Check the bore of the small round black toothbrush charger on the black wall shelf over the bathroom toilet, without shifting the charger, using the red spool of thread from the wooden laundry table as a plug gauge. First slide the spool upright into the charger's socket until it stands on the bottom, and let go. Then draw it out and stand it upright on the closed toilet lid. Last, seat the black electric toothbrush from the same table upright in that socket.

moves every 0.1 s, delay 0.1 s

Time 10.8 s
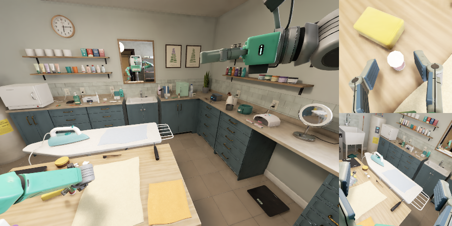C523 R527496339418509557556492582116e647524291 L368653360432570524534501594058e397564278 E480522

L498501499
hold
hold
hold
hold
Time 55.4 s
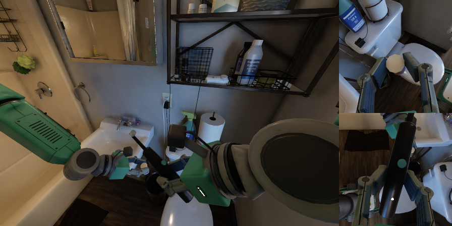C532 R500563289441572536552500585027e583461243 L476610327567561542552501415026e381515311 E514532

L524463527504483498500
L523461526504482499500
L523459525503483499500e541463497
L522458524503483500500e541461492
L521456523503483500500e541460486
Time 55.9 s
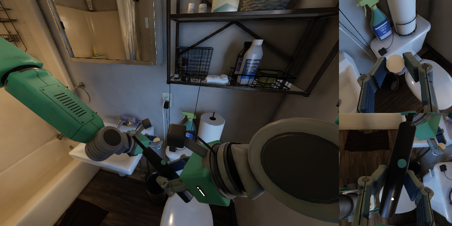C532 R500563289441572536552500585027e583461243 L488589343552557564576503435026e401498313 E514532

L519455522503484500500
L519454522502485501500
L518454523501486501500
L518454523501488500500
L517454524500490500500
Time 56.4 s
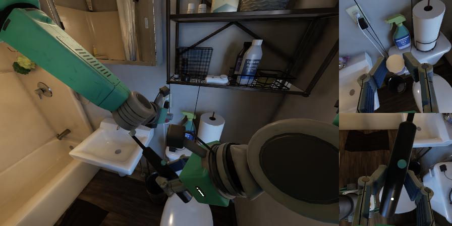C532 R500563289441572536552500585027e582461243 L497565356532554578591506459026e420478302 E514532

L517454525499491500500e526479474
L517455525498492499500
L517457526498493498500
L515460529497496498500
L514463534496499499500
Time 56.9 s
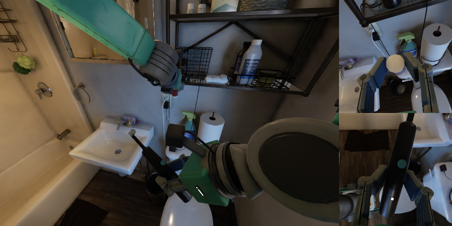C532 R500563289441572536552500585027e582461243 L506542371520557580596503473026e432467290 E514532

L512468538495503499500
L511475538496506499500
R499499499 L508482532
L506488523
L504493510
